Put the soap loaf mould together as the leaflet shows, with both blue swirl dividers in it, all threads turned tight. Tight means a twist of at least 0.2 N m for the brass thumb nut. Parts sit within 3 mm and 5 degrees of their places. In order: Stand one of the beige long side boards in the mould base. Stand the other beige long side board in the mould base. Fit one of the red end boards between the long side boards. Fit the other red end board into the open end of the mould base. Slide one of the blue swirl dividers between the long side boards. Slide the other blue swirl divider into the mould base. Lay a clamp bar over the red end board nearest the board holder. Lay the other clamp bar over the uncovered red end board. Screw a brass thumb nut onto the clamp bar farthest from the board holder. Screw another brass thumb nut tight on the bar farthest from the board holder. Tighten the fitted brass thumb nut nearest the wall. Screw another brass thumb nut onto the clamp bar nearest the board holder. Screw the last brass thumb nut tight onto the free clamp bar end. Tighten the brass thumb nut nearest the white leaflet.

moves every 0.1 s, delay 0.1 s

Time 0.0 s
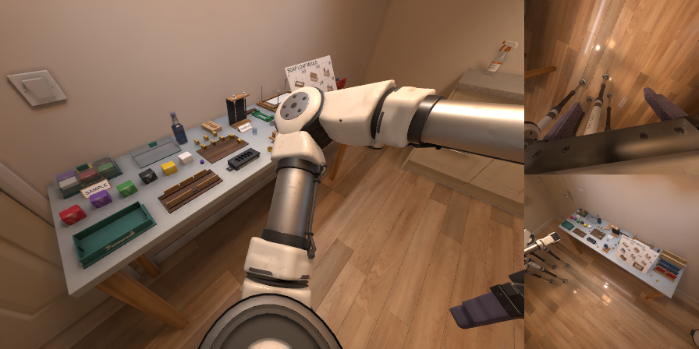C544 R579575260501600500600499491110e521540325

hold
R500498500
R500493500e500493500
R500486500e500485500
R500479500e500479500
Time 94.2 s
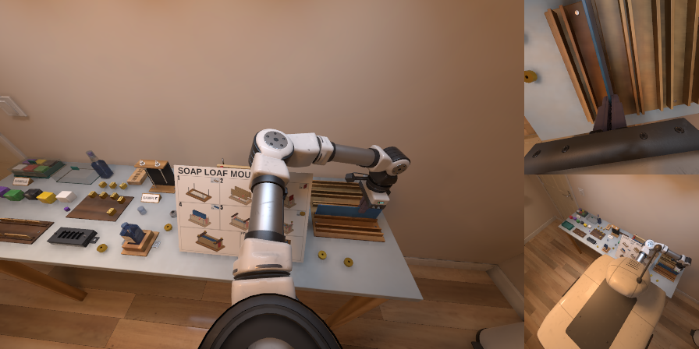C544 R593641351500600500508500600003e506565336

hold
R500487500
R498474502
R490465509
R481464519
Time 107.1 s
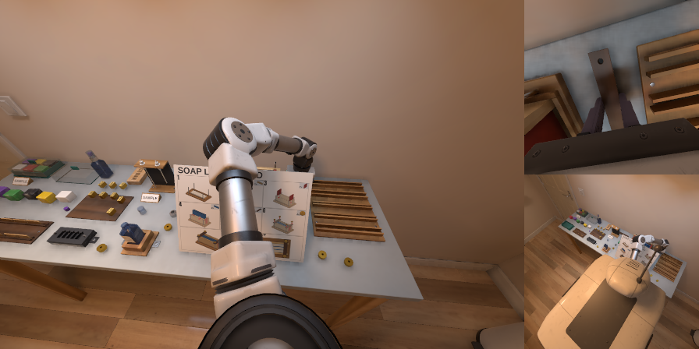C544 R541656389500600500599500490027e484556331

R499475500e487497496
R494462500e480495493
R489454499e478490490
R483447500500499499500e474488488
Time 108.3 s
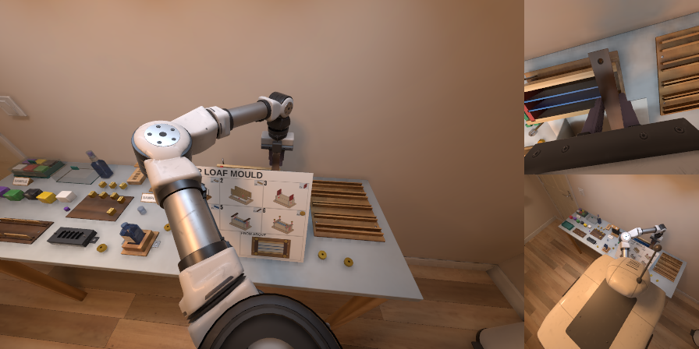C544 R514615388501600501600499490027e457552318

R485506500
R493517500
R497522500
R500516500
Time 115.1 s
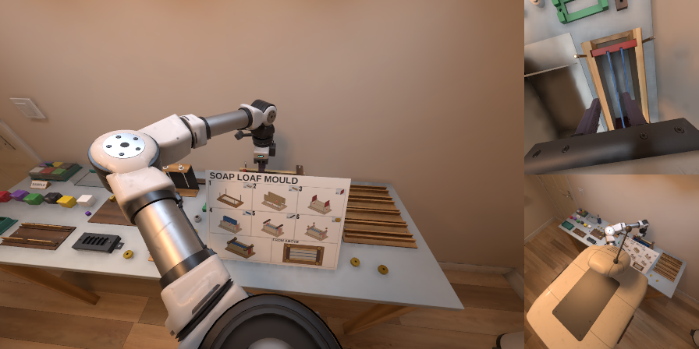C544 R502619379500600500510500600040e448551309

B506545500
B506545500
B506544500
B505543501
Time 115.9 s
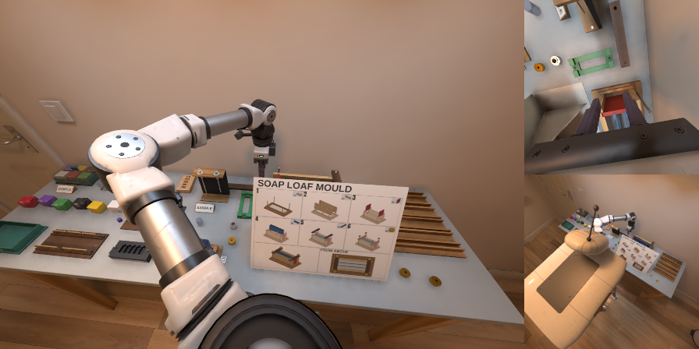C544 R502619380500600500510500600040e448551309

B504528501
B503524500
B502519500
B502514500
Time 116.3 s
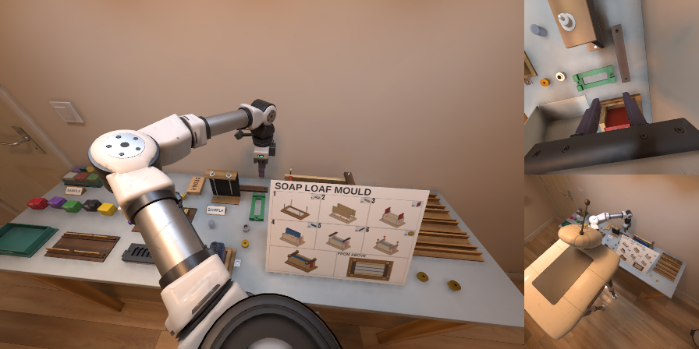C544 R502619380500600500510500600040e447551309

B501509500
hold
hold
hold
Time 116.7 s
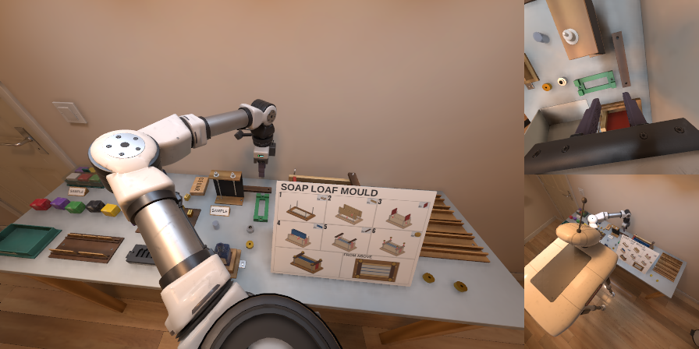C544 R502619380500600500510500600040e446551309

R496509506
R491522513
R486535520
R484541525
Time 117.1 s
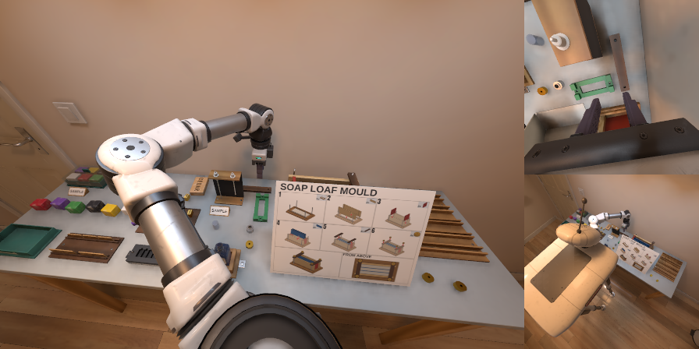C544 R500625383500600500509500600040e446554310

R485537523
R488528519
R493523511
R497522504
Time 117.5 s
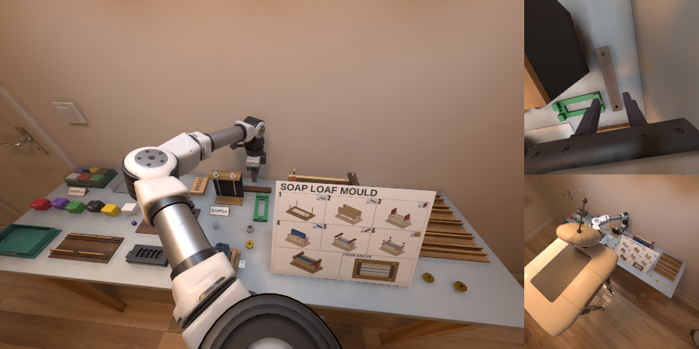C544 R494639392500600500509500600040e448564315

R499514501
R500505500
R500500500
hold
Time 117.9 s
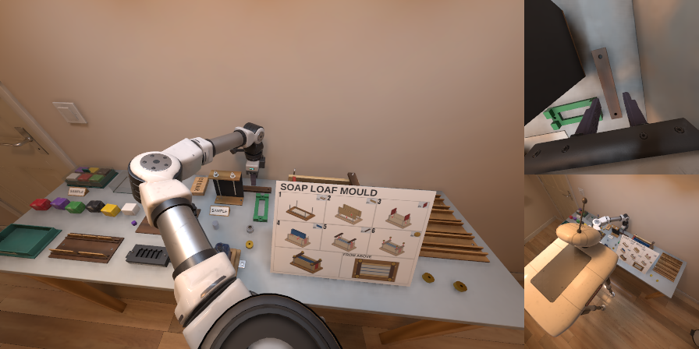C544 R493644392500600500509500600040e448567316

R500501500
R498508498
R497517497499499500500
R497522497
R499523499
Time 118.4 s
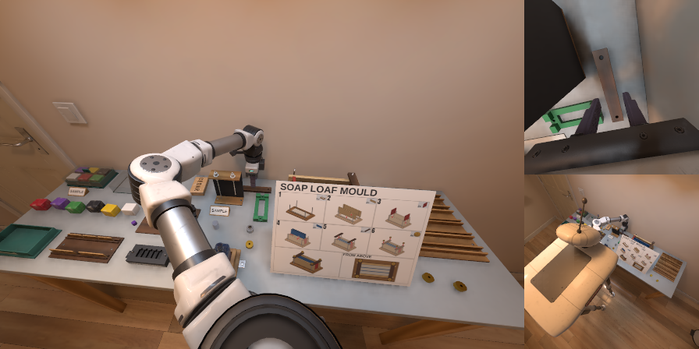C544 R493647392500600500509500600040e447569316

R499521499
R499518500
R500511500
hold
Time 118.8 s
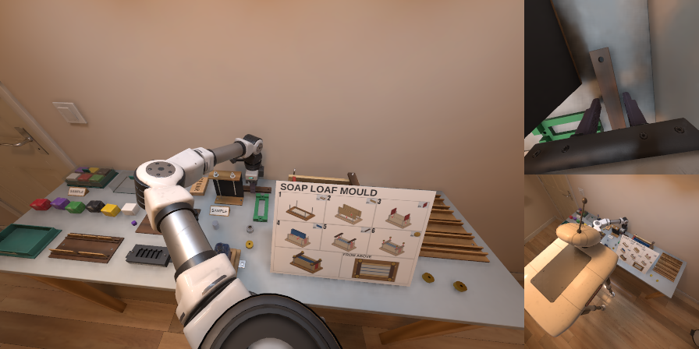C544 R492656391500600499509501600040e447573317

hold
R500499500501500500460
hold
R500500500500500500500
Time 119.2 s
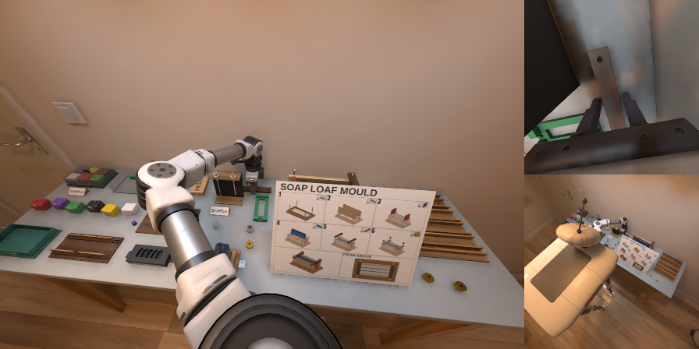C544 R492657391500600500509500600040e447574317

hold
hold
hold
hold
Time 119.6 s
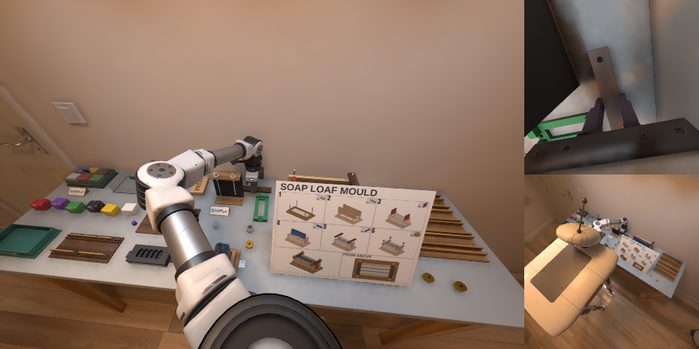C544 R492657392500600500509500600027e447574317

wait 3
R499501500
hold
hold
R500488501
R501474500500503500500
R507458498500515500500
R514450494500529500500
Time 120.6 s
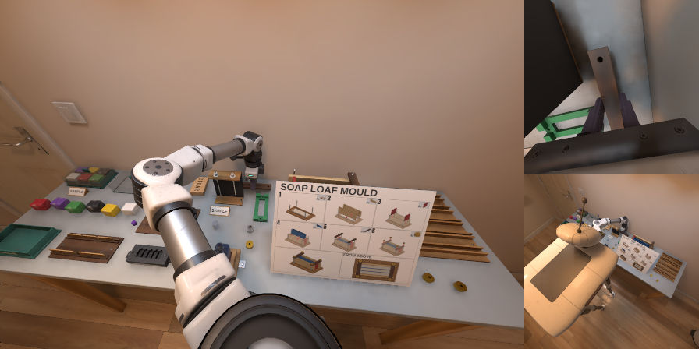C544 R493650391500600500512500599027e447571316

R520446492500539499500
R524448490499543499500
R527455488499543500500
R532463487500542500500
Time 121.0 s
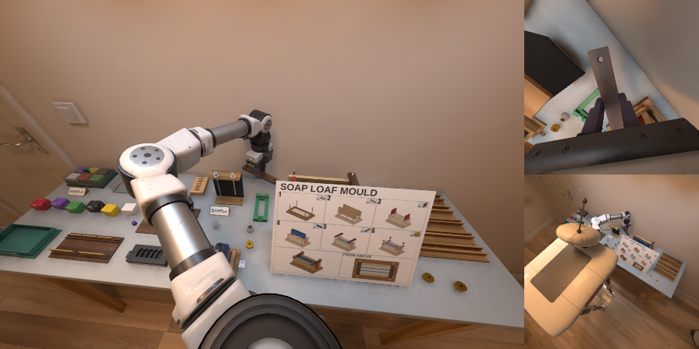C544 R501628388500600500563500577027e448561315

R536476485500539500500
R539485484500536499500
R538486484500534499500
R535483485500532500500
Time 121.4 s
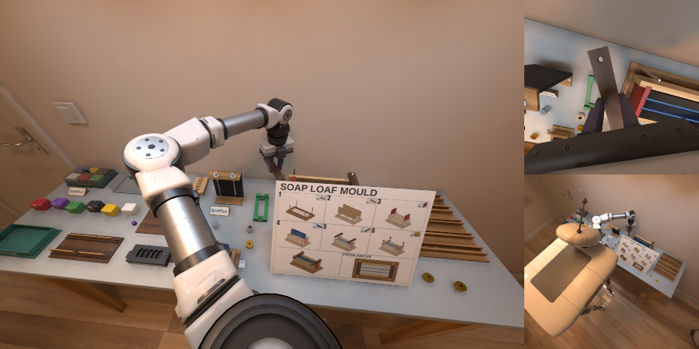C544 R516618381500600501595499532027e452557316

R527491488500526500500
R518504492500519500500
R509517496500514500500
R504522499500511500500
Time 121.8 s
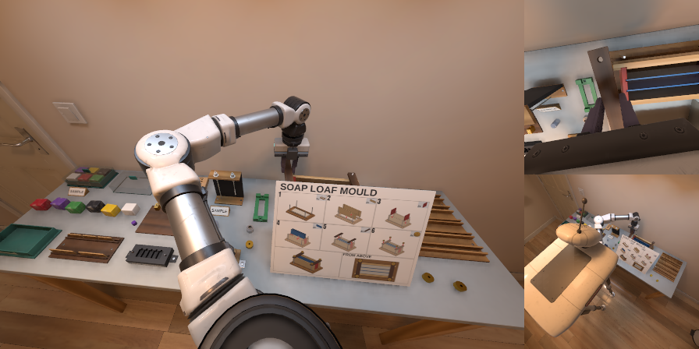C544 R526616377500600501600500500027e455557319

R501516499500507500500
hold
hold
hold
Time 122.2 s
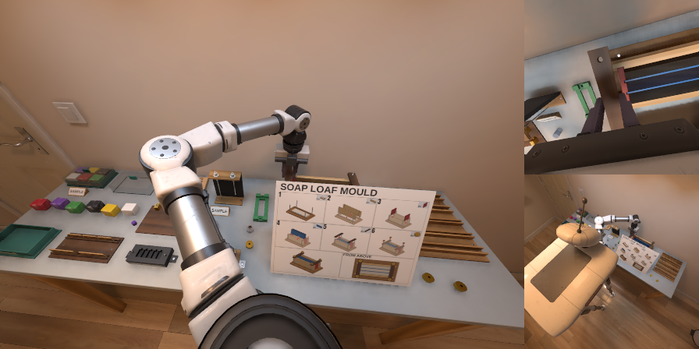C544 R527622377500600501599500489027e455560320

hold
R510502499
R520504498
R519507498
R511509499500500499500
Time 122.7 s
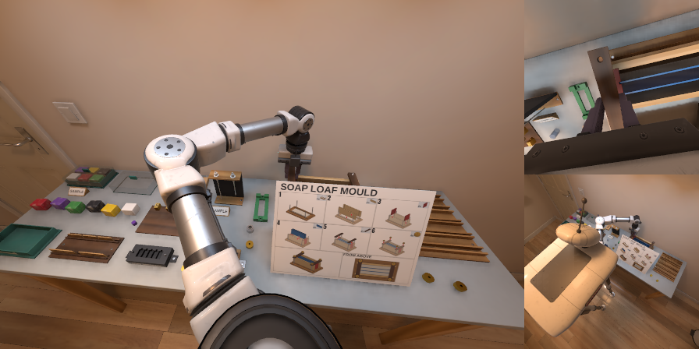C544 R531623376500600501599500489027e458560322

R504510499
R501510499
hold
hold
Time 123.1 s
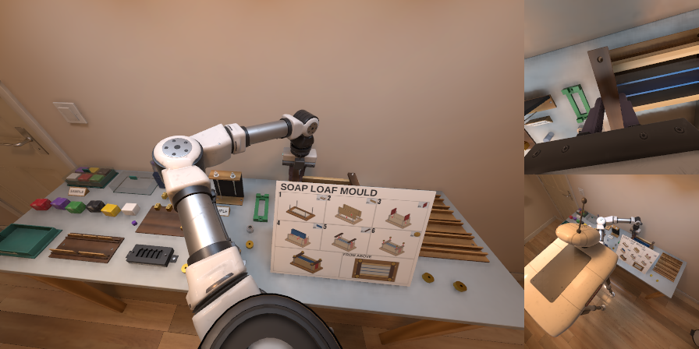C544 R534625376501600501599499489027e460562323

R500501500
R499495500
R494491501
R488490501
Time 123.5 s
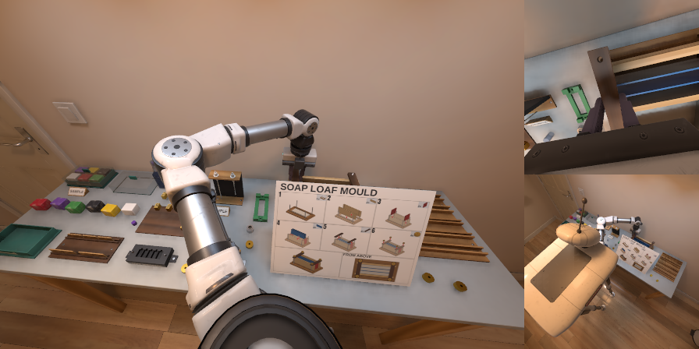C544 R534624376501600501599499489027e459562323

R483494501
R484497501
R489499501
hold
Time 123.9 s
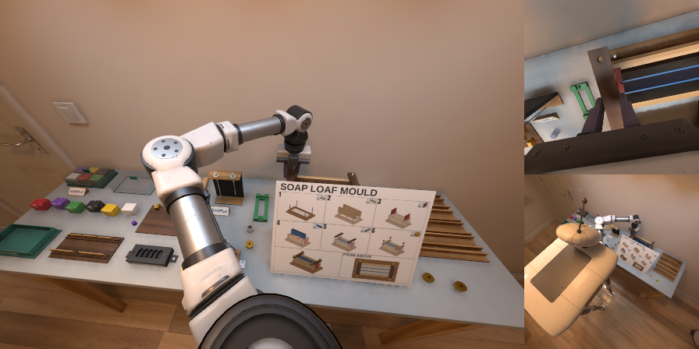C544 R528622376501600501599499489027e456561320

hold
hold
R511502499
R521504498
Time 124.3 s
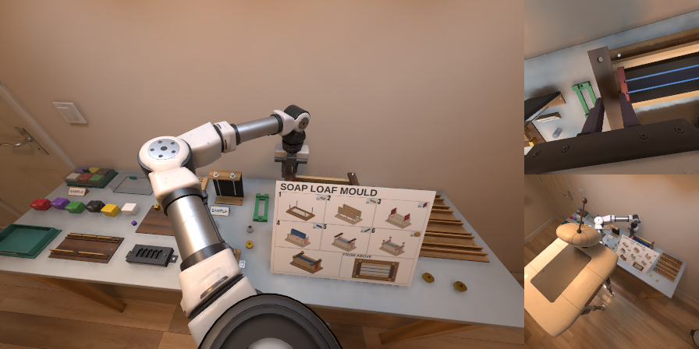C544 R527622376501600501599499489027e455560320

R520507498500500501500
R511510498
R505511499
R502509500
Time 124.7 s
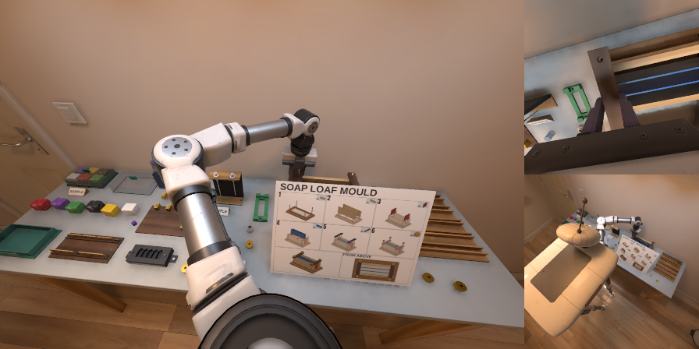C544 R533624376500600501599500489027e459561323

R501505500
R500502500
hold
hold
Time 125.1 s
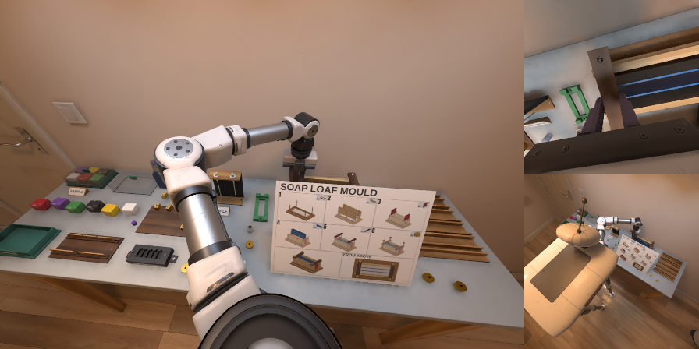C544 R534627376501600501599500489027e460563323

R500500500
R499502500
R499505500
R500508500
R500510500
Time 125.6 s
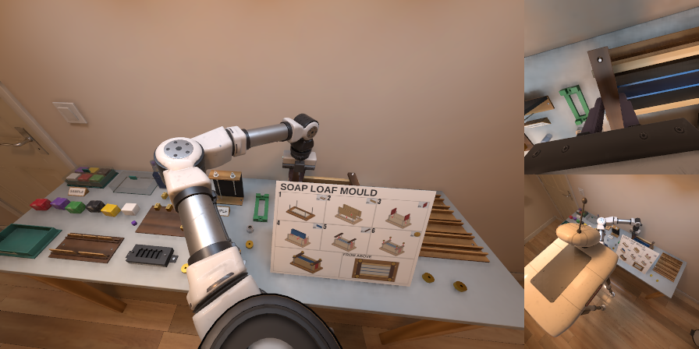C544 R534628376501600501599499489027e459563323

R500514500
hold
hold
R500510500
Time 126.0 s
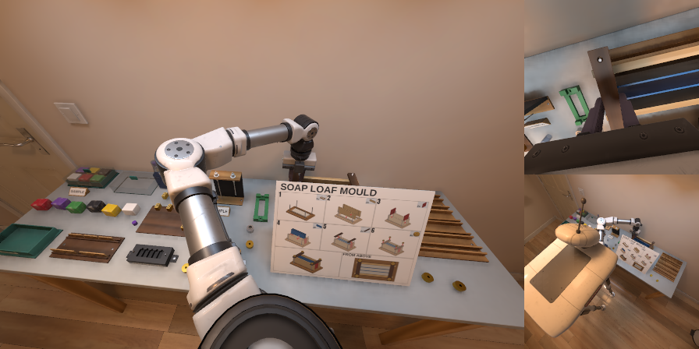C544 R534628376501600502599499489027e460564324

R500505500
R500500500
R500497499
R500496499
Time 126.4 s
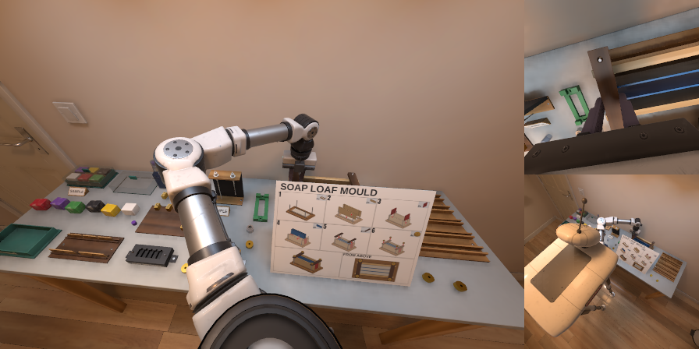C544 R534628376501600502599500490027e459563323

hold
hold
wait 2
R500502500
R500505501
